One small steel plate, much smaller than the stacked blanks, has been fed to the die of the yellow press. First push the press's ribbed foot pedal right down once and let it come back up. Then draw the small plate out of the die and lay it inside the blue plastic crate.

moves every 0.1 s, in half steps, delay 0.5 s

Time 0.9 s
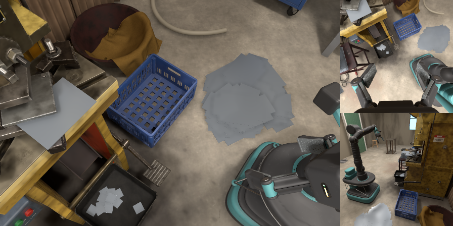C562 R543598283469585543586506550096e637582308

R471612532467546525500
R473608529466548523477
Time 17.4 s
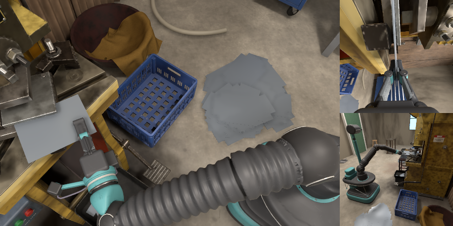C562 R454646318457498590504400499001e566616290

R499500475500502500500
R499500475500502500500
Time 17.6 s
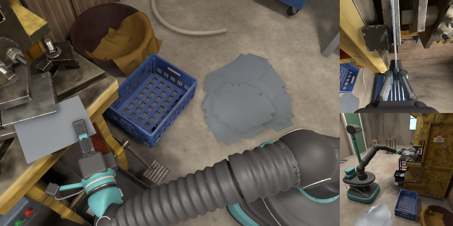C562 R454646317460498591504400499001e565617289

R499500475500502500500
R499500475500504500500
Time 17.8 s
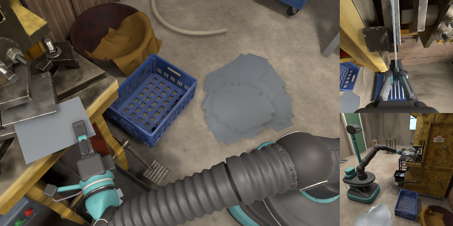C562 R454646316462498592504400499001e564619288

R498500473500504500500
R497502474500504500500
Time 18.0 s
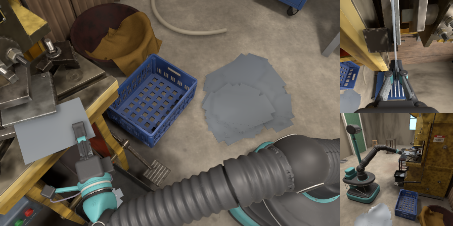C562 R454646316464498593504400500001e563620288

R497500474500502500500
R497500474500502500500
